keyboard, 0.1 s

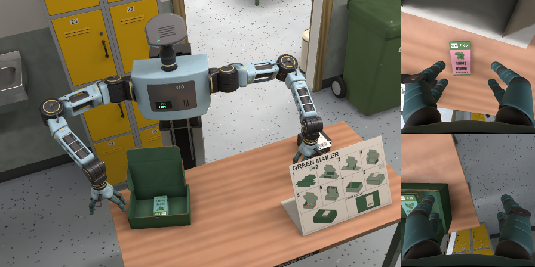R -480 1286 1059, 0 100 0, -100 0 -5, 112, tips 19 -66 131, 19 65 131, -19 66 131, -19 -66 131. L 361 1319 1272, -2 100 0, -83 -2 -56, 79, tips 18 48 131, 19 -48 131, -19 -48 131, -19 47 131. Base. Camera 2223, -5 65 75, 100 8 0

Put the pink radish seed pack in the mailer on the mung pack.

L> d1 f1
